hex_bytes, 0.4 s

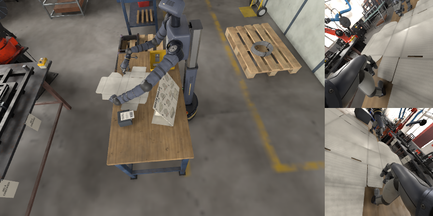R -458 1280 1252, -8 99 -15, -47 -17 -87, 25, tips 17 19 106, 16 75 107, 6 44 74, -10 40 66, -21 39 60. L -509 1280 876, -11 99 13, 61 17 -77, 25, tips 16 -20 106, 16 -75 108, 6 -44 74, -10 -40 66, -22 -39 60. Base. Camera 1280, -5 85 52, 100 6 0

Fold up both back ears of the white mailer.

78E93C8387FE81A776BBA80080080080080080080080080080080080080080080082E7B78158087EF7DABD281580B806800800800800800800800800800800800800800800800
